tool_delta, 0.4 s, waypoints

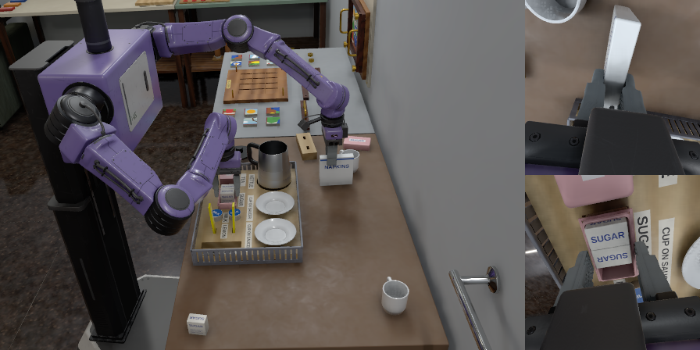R -147 869 1225, 0 100 0, 100 0 -2, 50. L 169 842 1335, 0 100 0, 3 0 -100, 20. Base. Camera 937, -3 56 83, 100 5 0

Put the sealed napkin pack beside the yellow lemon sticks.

R489500416500500500500 L478518424500500500499 B500500500
